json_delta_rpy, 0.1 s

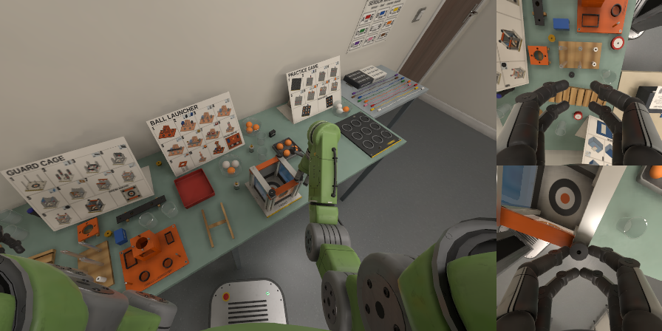R 504 -259 171, 0 0 -100, 77 -64 0, 24, tips 18 -20 147, 18 20 147, -18 8 143, -18 -7 143. L 232 617 284, 0 -1 -100, -89 -46 0, 30, tips 18 23 146, 18 -23 147, -18 -23 147, -18 23 146. Base. Camera 105 -3 842, 58 -4 -81, -6 -100 0

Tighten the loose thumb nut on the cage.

{"right": {"position": {"x": 3.1, "y": -1.5, "z": -0.1}, "rotation": {"roll": 0.1, "pitch": 0.0, "yaw": 10.4}, "grip": 0.22, "index": {"index_x": 0.0, "index_y": 1.8, "index_z": 0.0}}}
